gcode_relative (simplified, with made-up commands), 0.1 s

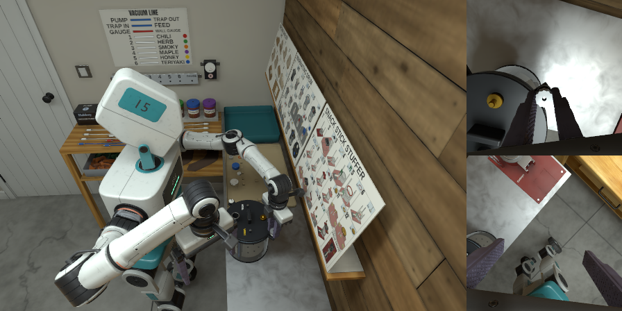R 359 -338 1294, 0 0 -100, -72 -70 0, 128. L 534 -49 1055, 0 0 -100, 56 -83 0, 25. Base. Camera 481 -702 1997, -11 75 -66, 99 15 -1

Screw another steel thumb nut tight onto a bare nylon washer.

T2 G91 G1 X0.0 Y0.0 Z0.0 A0.0 B0.0 C-12.0 S19.3
